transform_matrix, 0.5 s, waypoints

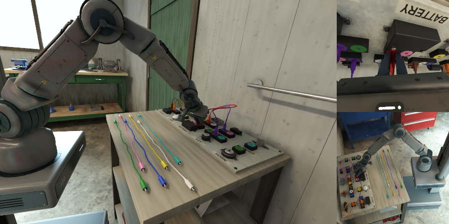R 722 116 47, 53 38 -76, -59 81 -1, 11. Base. Camera 385 -521 318, 24 92 -31, 97 -23 7
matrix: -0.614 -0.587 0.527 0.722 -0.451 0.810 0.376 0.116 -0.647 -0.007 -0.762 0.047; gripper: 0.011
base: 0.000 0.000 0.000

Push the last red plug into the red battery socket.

matrix: -0.604 -0.587 0.539 0.721 -0.448 0.809 0.380 0.115 -0.659 -0.012 -0.752 0.053; gripper: 0.026
base: 0.000 0.000 -0.001
